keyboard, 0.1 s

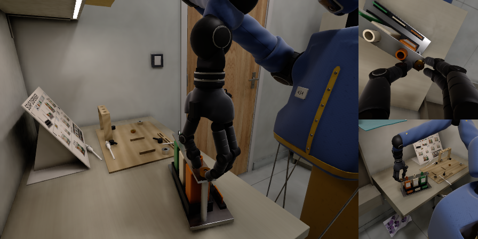R 58 234 380, 0 100 0, 70 0 -72, 27, tips 0 -26 177, 15 24 178, -15 24 178. Base. Camera 401, 0 31 95, 100 0 0

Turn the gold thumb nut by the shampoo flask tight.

> q11
